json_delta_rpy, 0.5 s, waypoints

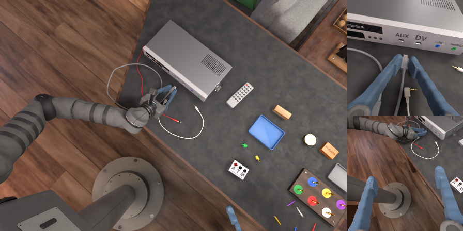R 353 -258 333, 22 72 -66, 92 -38 -11, 124. L 642 125 19, 84 0 -54, 0 -100 0, 14. Camera 427 -65 947, 14 11 -98, 65 -76 1

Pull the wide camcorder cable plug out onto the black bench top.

{"right": {"position": {"x": 0.4, "y": 0.0, "z": 0.0}}, "left": {"position": {"x": -0.9, "y": -0.4, "z": -0.7}, "rotation": {"roll": -0.1, "pitch": 0.3, "yaw": 0.2}, "grip": 0.24}}
